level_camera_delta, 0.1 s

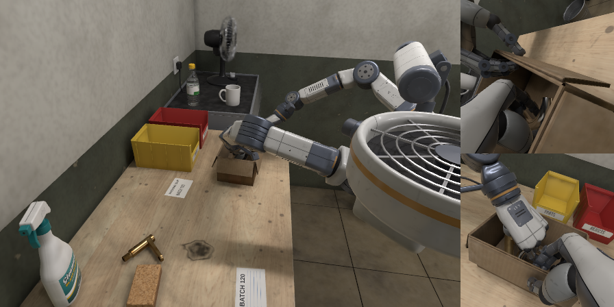R 131 592 1000, -10 92 -38, -99 -4 16, 7, tips 15 37 123, 20 59 125, 5 59 125, -13 58 122, -27 58 109. L 45 658 974, -21 96 19, -61 2 -79, 7, tips 15 -31 123, 16 -61 124, 7 -46 62, -11 -43 55, -22 -42 51. Camera 1587, 1 53 85, 100 -2 0

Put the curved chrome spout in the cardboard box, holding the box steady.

R500500500500500500493t499515494i500488495m500498499r500498499l500500500 L500506500500500500493t506464482i506535480m500500500r500500500l501501501
